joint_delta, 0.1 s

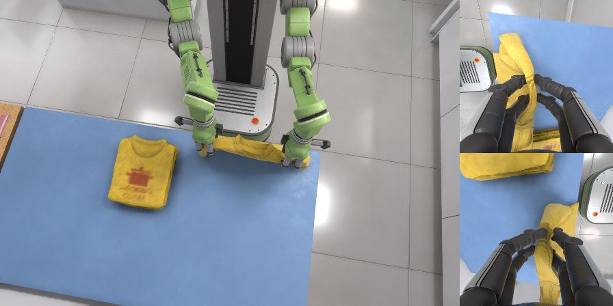R joints -23 2 63 57 52 -140 -102, 554 -11 950, 20 5 -98, -98 5 -20, 0, tips 20 10 139, 18 18 152, -18 6 147, -18 -7 149. L joints 9 -4 64 63 64 -146 -126, 556 250 948, 20 -6 -98, 98 3 20, 0, tips 18 1 147, 18 -13 148, -18 -7 149, -18 6 146. Torso joints 693. Base. Camera 887 123 2000, -30 -6 -95, -16 99 -1

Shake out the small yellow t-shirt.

R499495505502502497503501t498509496i500450468m500464477r500538474 L501495505502503497502500t500476484i500539476m500540473r500468479 B537500500
